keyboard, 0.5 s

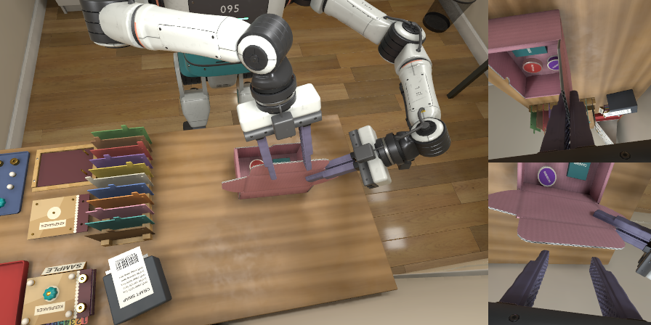R 120 510 218, 30 90 -31, 95 -24 21, 61. L 203 636 249, -74 67 -7, 12 3 -99, 3. Base. Camera 791, 5 91 40, 100 -6 0

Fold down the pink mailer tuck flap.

R> d14 f19 w26 i2 j1 L> x3
